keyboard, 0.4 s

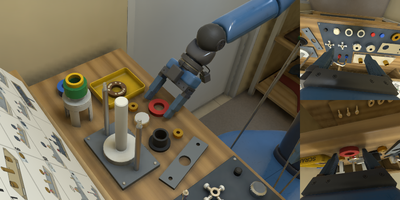R 69 683 615, -56 71 -44, 62 0 -78, 74. L 337 518 306, -23 96 -15, 54 0 -84, 94. Base. Camera 703, 5 73 68, 100 -6 0

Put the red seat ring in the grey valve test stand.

R> x28
